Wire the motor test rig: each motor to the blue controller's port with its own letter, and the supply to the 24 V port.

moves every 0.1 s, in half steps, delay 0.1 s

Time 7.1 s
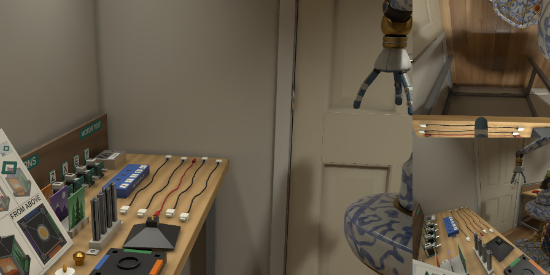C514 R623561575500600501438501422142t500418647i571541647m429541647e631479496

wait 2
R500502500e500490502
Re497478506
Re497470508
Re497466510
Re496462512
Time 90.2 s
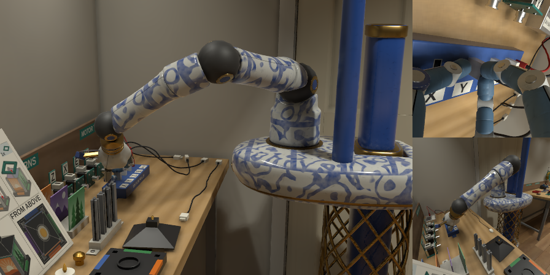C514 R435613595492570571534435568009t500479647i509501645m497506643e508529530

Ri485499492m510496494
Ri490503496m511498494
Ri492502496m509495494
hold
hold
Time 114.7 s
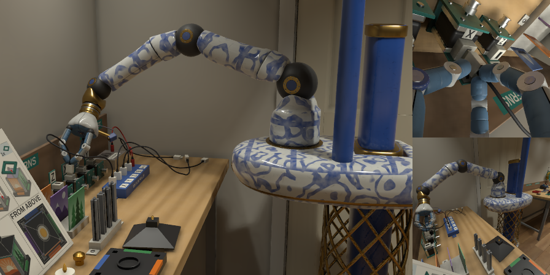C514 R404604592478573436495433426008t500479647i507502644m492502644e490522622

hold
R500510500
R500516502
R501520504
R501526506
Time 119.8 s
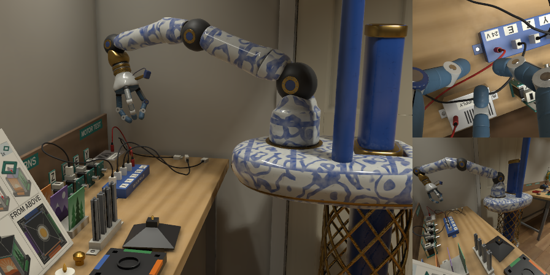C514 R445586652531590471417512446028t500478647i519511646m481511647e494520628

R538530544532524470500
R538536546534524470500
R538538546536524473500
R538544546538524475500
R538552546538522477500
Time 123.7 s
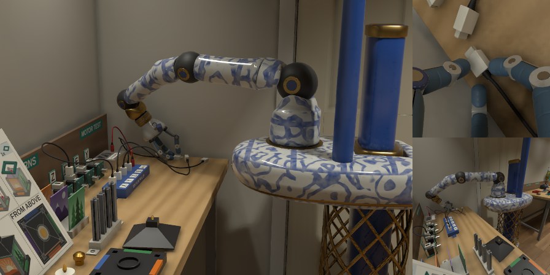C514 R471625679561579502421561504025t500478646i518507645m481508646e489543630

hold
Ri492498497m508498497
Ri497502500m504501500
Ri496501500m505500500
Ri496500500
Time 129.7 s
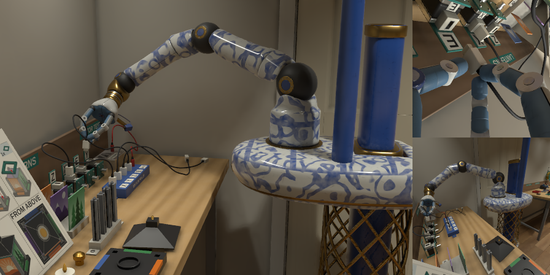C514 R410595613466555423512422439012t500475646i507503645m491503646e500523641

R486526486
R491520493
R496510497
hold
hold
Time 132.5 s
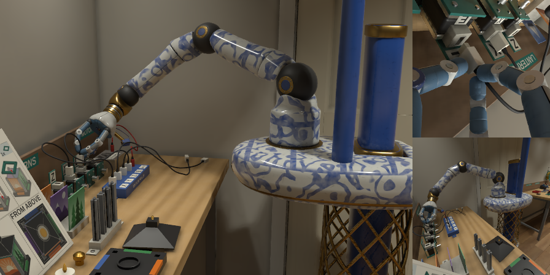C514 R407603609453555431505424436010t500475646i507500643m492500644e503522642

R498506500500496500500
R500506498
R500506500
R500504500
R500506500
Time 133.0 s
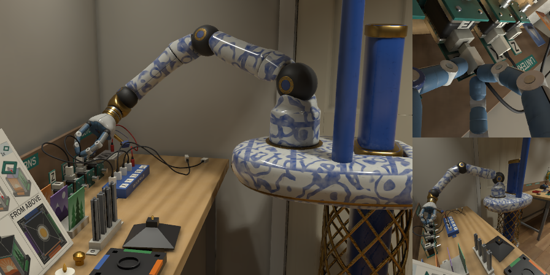C514 R407604609454555430506424436010t500475646i507500643m492500644e502523642

R500508500
R500508500
hold
Ri489496493m514497492
hold
hold
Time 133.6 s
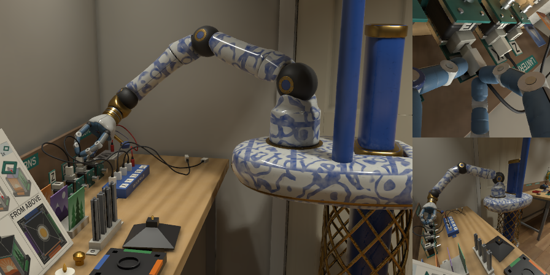C514 R407604609454555430506423436011t500475646i506503643m491503644e502524642

R500500498
R500494498
R500492500
R502494502
R502502502
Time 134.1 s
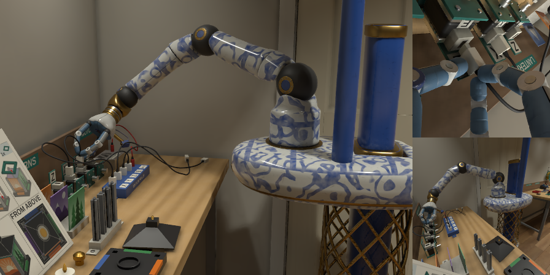C514 R407603609454555430506424436010t500475646i506501643m492501644e502523642

R502506500
R500508500
R500508500
hold
hold
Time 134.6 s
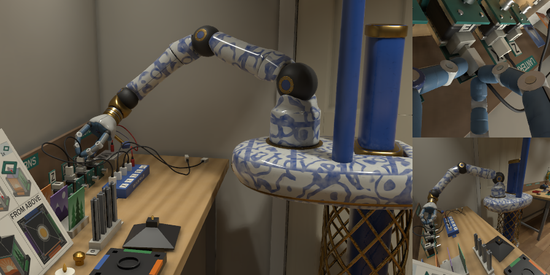C514 R408605610454555430506424436011t500475646i506502643m492502644e502524643

hold
R500498500
R500492500
R498492498
R497496495
R496502497
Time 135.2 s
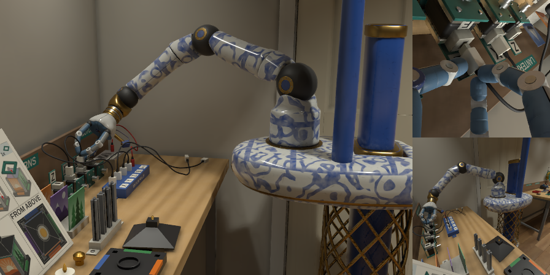C514 R407604609454555430506424436010t500475646i507501643m492501644e502523642

R498506498
R500508500
R502508500
hold
hold
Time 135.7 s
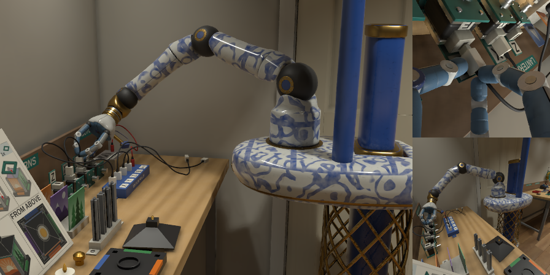C514 R407604609454555430506424436011t500475646i506502643m491502644e502524642

hold
hold
R500500500
R500494500
R500490498
R500488498
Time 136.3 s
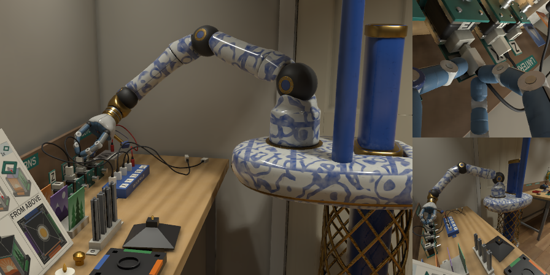C514 R407604609454555430506424436010t500475646i507501643m492501644e502523642

R500490500
hold
hold
hold
R502504502
R502508502
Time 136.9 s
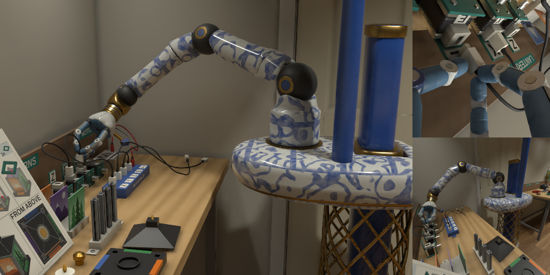C514 R407602609454555430506424436010t500475646i507501643m492501644e502522642

R502508502
R502506502
R500506500
R500506500
R500506500
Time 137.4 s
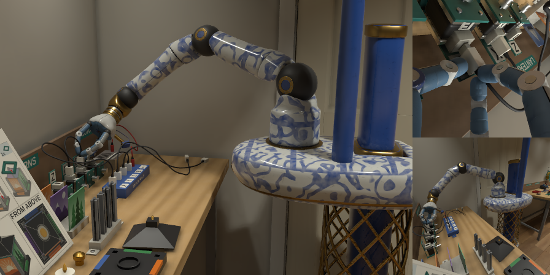C514 R407604609454555430506424436010t500475646i507501643m492501644e502524643

R500508500
R500508500
hold
hold
R498506500505502491500
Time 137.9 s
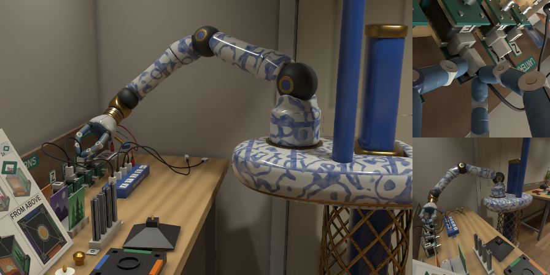C514 R408605610454555430506423436011t500475646i506502643m492503644e502524643

R498504500509502479500
R496502497510502473500
R496504497510502473500
R498504498510502473500
R498504498508502475500
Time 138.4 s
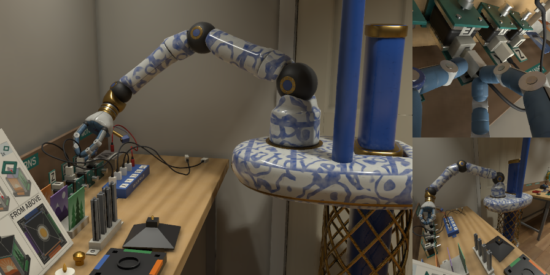C514 R408605610464567435491428431011t500475646i507503643m492503644e497520634

R498504498506500485500
R498504498503500494500
R500506500
R500506500
R500506500
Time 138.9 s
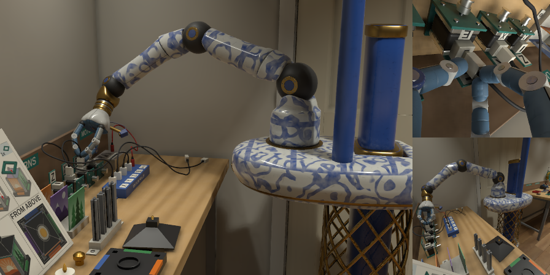C514 R408605609470572437484432429011t500475646i507503643m492503644e495520631

R500512502500500498500
R501516504
R501522506
R501526506m513494492
R501530506i488493492
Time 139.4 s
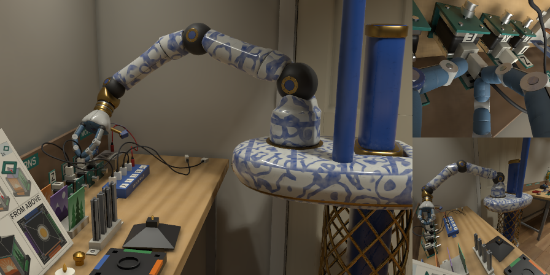C514 R408606611470572437484431429013t500475646i507505644m492506644e495522632

R501530506i488493493m513494492
R501534506
R499536504
hold
R496528497
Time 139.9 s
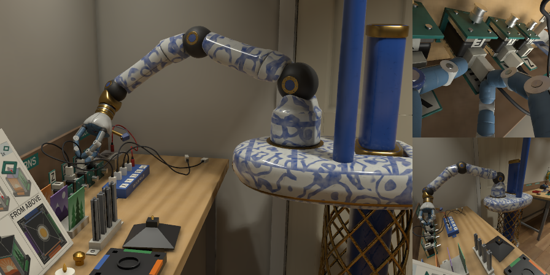C514 R408608612470571436485431430020t500475646i505513644m492513645e495524633

R497516494e492500487
R495504491
R495494489
R497490492
R499494496i489493493m512495493
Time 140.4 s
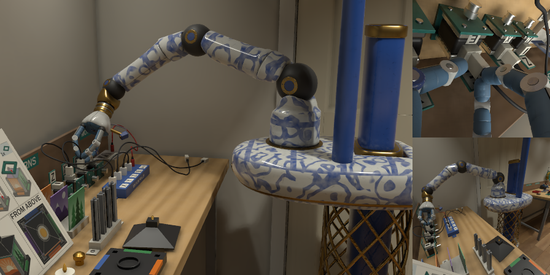C514 R408606611471572437484431429011t500475647i506505643m493504644e494522631

Ri489497494m512499494
hold
hold
R502498500t500503500i515510504m486510504
R504496503i518512504m483512504
R505492505t500502500i520513504m481512504
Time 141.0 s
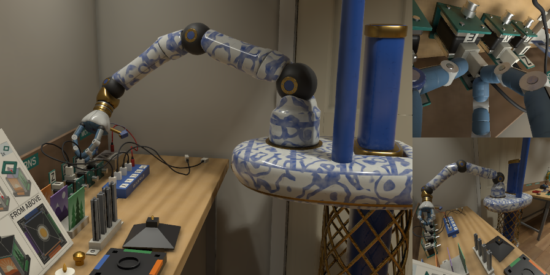C514 R408606611471572437484432429021t500477646i515509646m487509645e495521631

R507488507i507504501
R512482512i499499500m496501501
R516474518i495497499m503497499
R513456534m506496499
R512442546
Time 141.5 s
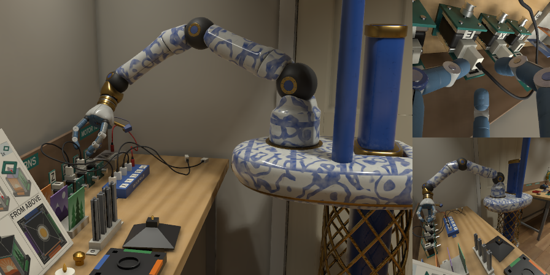C514 R411600614471572438484432429032t500478646i520512647m477513647e497517632

R530428559
R554422564502500498500
R572432561516500490500
R584452550527502482500
R586470538536502477500
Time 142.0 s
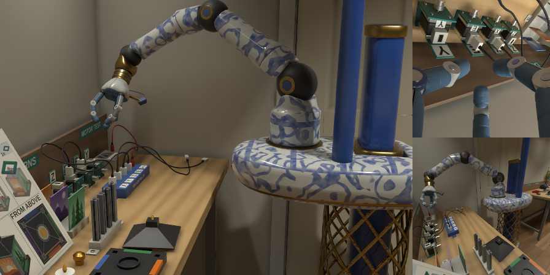C514 R423583630473578444480438424028t500478646i519511646m481511646e507504634

R584484532538504475500
R581494529542504474500
R577500527542504474500
R575506525544504474500
R575514525546504474500
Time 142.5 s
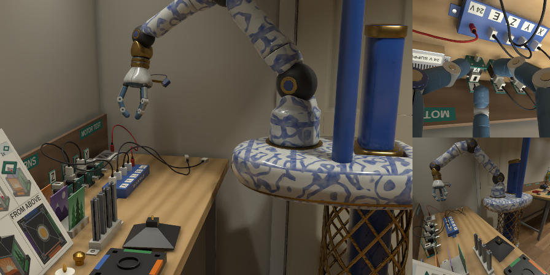C514 R448581640493598481465479409028t500478646i519511646m481511646e517484618

R572520522546504474500
R570524522546506474500
R568528522546506476500
R568534520547506478500
R566540519547504478500e474506442
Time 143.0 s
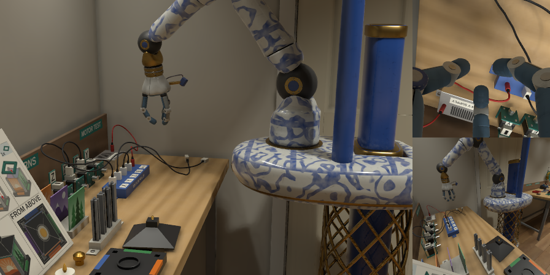C514 R465586647511598517460520410028t500478646i519511646m481511646e518480607

R566546521547504478500e462516440
R565554523547504478500
R565564523545504480500
R565576523541504483500
R559582524536502487500
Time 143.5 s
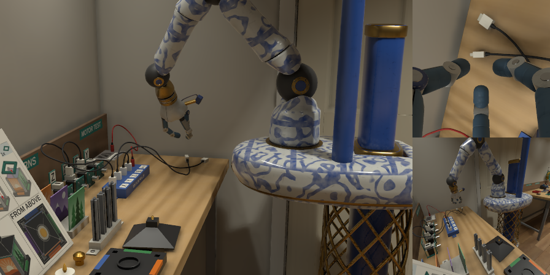C514 R483600654529580553464560429028t500478646i519511646m481511646e508485593

R549580525523500491500
R537570521
R526552516
R514534512
R505518505
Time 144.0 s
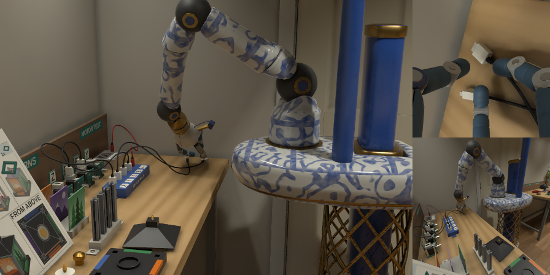C514 R494619660534570563467571438028t500478646i519511646m481511646e492504585

hold
R500500500
hold
Rt500503500i498499500m502499500
R503502506500494500500t500505500i496497500m504498500
R509504511500486500500
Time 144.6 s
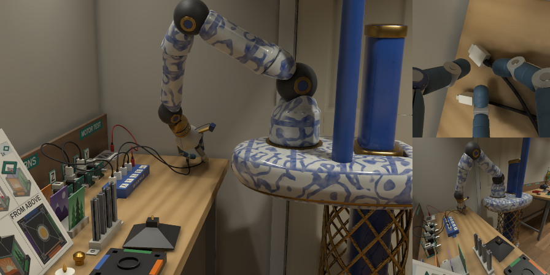C514 R494620661533571563467571438026t500479646i518511646m482510646e491505586

R510508516500480500500t500504500i496497500m504498500
R510512516500476500500t500504499i495497498m505497498
R509514511500482500500t500514493i483490490m517490490
R505514505500492502500t500502499i497498499m503498499
R503516505t500508497i490494495m510494495
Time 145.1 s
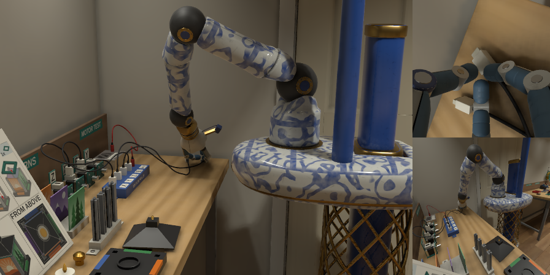C514 R496623664522571567478571433001t500491643i507504642m493504642e489510578

R504516503500498500500t500493503i507505504m493505504
R500510500t500495503i506504504m494504504
R500506502500502500500i508507506
R499506504500516500500i509509506
R499506506500528500500i510511506
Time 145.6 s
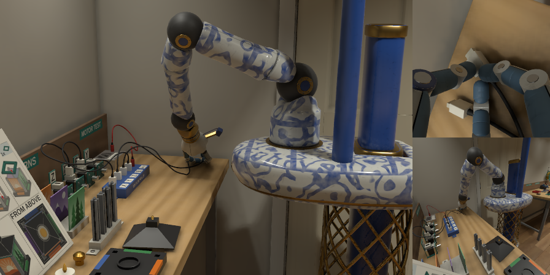C514 R497625664523571567477571433009t500485647i508501642m487507646e488514577

R501510506498522500500i509510506
R502510502i503504502
R502510500i503506503
Rm498505502
Ri504508503m498507502
Ri504510504
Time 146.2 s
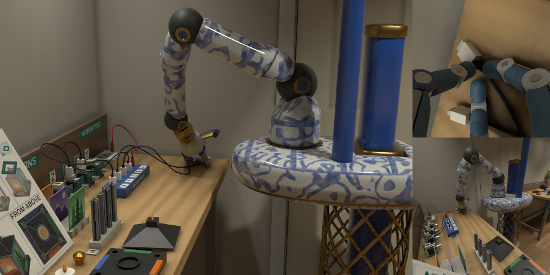C514 R497626665531571563469570436011t500485647i512504645m487503645e488511586

Rt500494500i488497496m512497496
Ri480493489m521494489
Ri481494490m519494490
Ri488496494m511496494
Ri485497492m516496491
hold
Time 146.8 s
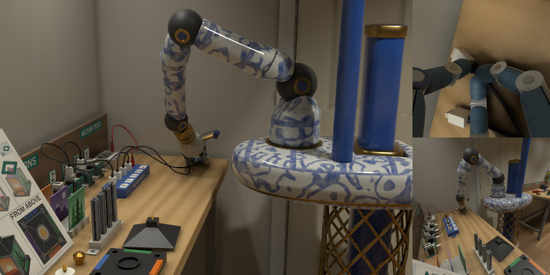C514 R497627665531571563469570436006t500479647i506499643m494499643e488512586

hold
hold
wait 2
R500498500t500506500i510510504m490510504
R500496500i511512505m488512505
R500494500i512513505m488513505
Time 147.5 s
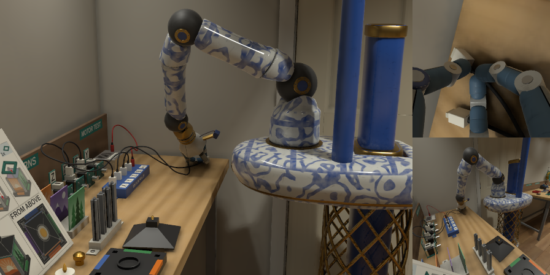C514 R497627665531571563469570436006t500480647i507500643m494500643e488512586

R500496500i509512504m490512504
R498494500i507511503m492511503
R496492497m493509503
R495488491
R494482485
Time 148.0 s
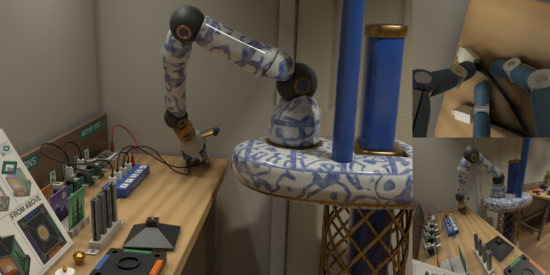C514 R497624665531571563469570436022t500485647i517512647m483512647e489509586

R492478483i500500501m500500501
R492482483i496494499m505495499
R493490489i495493498m506494498
R499496496m505495498
hold
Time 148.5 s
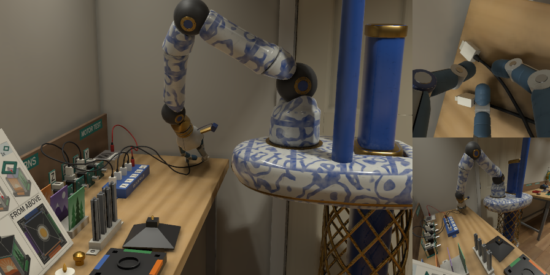C514 R495620661531571563469570436020t500485647i516510648m484511648e492505585

hold
R503500508500494500500
R506500515500486500500
R507502519500478500500
R509504521500474500500
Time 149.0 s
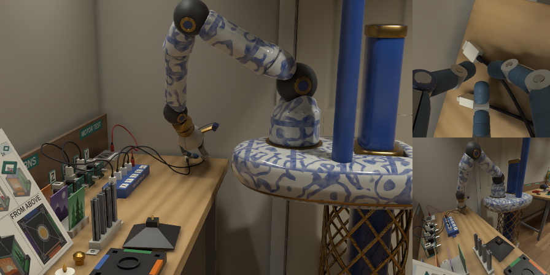C514 R496620663528571565472570435016t500485647i514508647m486508647e491505584

R513506522502472500500
R511506522502474500500
R508506517502484500500
R504510513
R503514508
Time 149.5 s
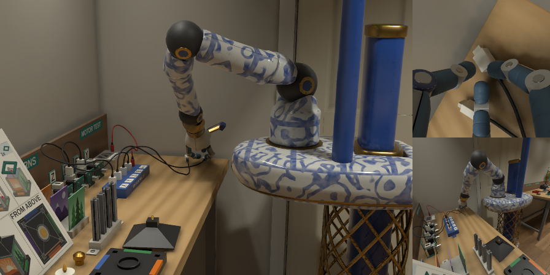C514 R498622668513571569487571430016t500485647i514508647m486508647e487521567

R501516504
R500510500
R500504500
R502502500500510500500
R502502502500522500500
